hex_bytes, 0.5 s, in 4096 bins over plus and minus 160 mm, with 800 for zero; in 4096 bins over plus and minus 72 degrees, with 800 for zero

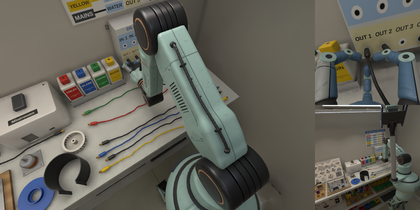R -140 566 609, -48 6 88, 67 67 32, 27, tips 0 -22 133, 19 11 132, -18 11 133. Base. Head -32 58. Camera 695, 0 85 53, 100 0 0

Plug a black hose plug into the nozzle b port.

8707315BF7A48087C1CF28008127FD7EB7EC8008167F97FE7FB800800800800
